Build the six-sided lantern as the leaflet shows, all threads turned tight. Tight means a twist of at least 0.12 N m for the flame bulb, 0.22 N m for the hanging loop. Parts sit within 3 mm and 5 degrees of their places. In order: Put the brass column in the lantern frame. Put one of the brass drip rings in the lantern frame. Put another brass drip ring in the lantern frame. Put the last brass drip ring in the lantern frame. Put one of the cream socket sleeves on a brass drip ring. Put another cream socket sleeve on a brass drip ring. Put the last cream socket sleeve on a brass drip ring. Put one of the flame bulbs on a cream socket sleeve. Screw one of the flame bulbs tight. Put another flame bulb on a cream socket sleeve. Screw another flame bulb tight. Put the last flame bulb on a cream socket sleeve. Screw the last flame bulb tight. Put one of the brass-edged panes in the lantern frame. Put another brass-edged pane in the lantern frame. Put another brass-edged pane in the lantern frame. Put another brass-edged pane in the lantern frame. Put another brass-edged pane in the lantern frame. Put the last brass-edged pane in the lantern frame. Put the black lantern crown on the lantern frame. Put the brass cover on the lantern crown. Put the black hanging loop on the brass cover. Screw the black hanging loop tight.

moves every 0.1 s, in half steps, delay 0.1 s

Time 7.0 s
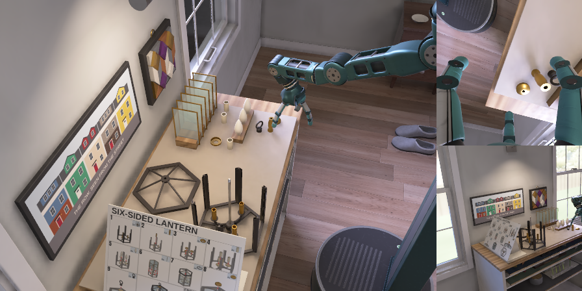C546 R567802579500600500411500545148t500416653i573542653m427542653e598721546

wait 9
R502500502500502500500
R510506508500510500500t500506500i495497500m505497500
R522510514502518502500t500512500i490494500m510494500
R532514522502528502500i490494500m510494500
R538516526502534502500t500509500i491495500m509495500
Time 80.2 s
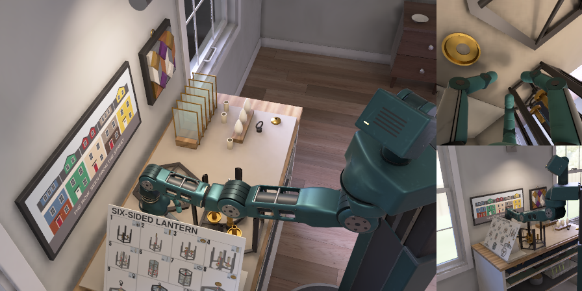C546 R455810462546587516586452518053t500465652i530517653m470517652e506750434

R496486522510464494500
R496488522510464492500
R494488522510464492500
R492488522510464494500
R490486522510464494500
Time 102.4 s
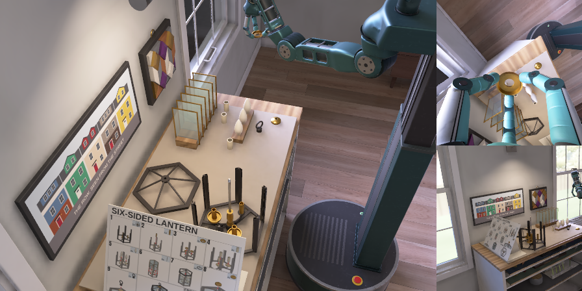C546 R537745650511599496512495401041t500472652i525514652m474515653e566732600

R500498496m513488494 B503498494
Rm513488494
Rm513488494
Rm513488494
Rm513488493
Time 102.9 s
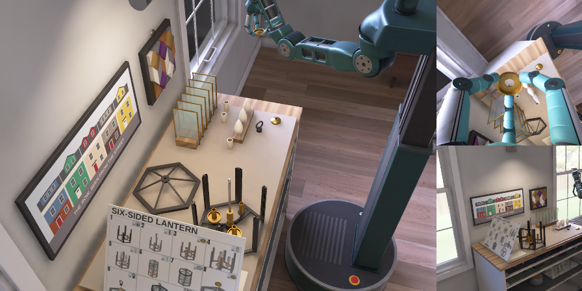C546 R538744651511599496511495401041t500472652i525514652m474515653e566732601

Rm513488493
Rm513488494
Rm512488494
Rm512488494
Rm512488494
R496500496m512488494 B500500500
R478504480500494500500m512488494
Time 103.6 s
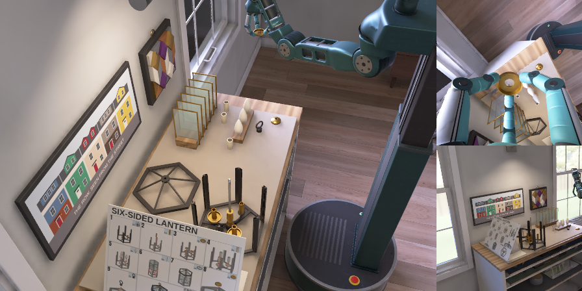C546 R537744651511599496511495401041t500472652i525514652m475515652e565732600

R458508460500488502500m512488494
R440512438500482502500m512488494
R430514424498478502500m512488494
R429514418498478502500m512488494
R435516416498478502500m512488494
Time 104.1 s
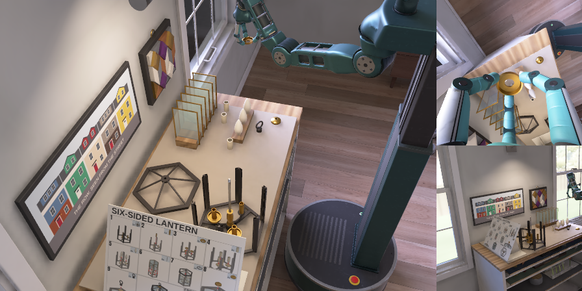C546 R521748635510599497527495404041t500472652i525514652m475515652e558735590

R439516414498478502500i488493495m512488494
R443514412498478502500m512488494
R447514408498476502500m512488494
R449514404498476502500m512488494
R455514402498478502500m512488494
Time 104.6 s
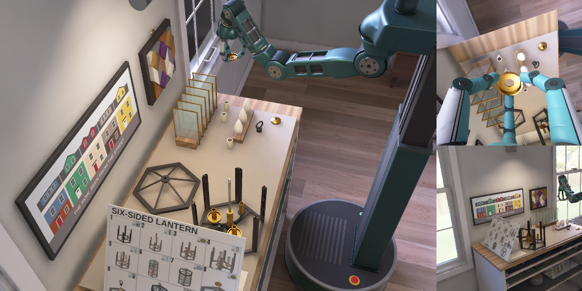C546 R505752611509600498548494412041t500472652i525514652m475515652e550740575

R459516402498478500500m512488494
R463514402498478500500m512488494
R467512400498478502500m512488494
R473514396498478502500m512488494
R479514396498476502500m512488494
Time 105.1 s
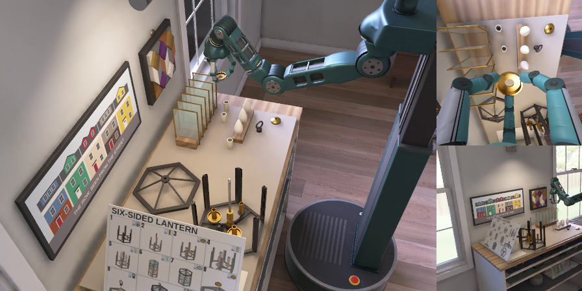C546 R494756581508600499567494426041t500472652i525514652m475515652e547744559

R483512394498476502500m512488494
R487512394496478502500m512488494
R491512394496478502500m512488494
R495512394498476502500m512488494
R501512392498476502500m512488494
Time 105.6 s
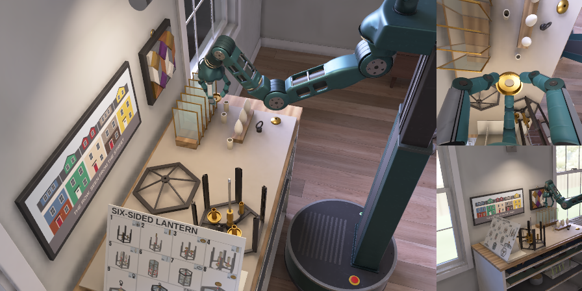C546 R491759555507600499580494441041t500472652i525514652m475515652e547748543

R505512392498476502500m512488494
R509512392498478500500m512488494
R513510394498478502500m512488494
R519508394498476502500m512488494
R525506396498476502500m512488494
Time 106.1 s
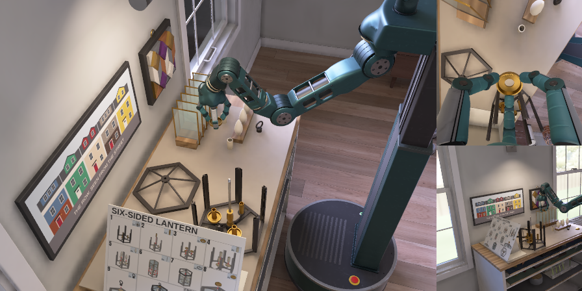C546 R493762525505600499591495460041t500472652i525514652m475515652e550752527

R529506396498478502500m512488494
R531506396498478502500m512488494
R535504398498478504500m512488494
R539502398498478504500m512488494
R541502400498480502500m512488494
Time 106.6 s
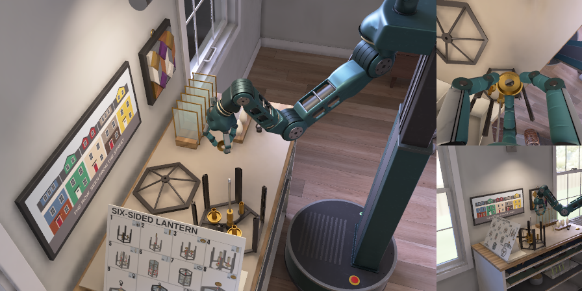C546 R502764494502600499598498482041t500472652i525514652m475515652e557755512

R543502402496480502500m512488494
R547508402496480502500i489493495m512488494
R547518406498482502500i489493495m512488494
R536544420502486502500i489493495m512488494
R524568440504488502500i489492495m512488494
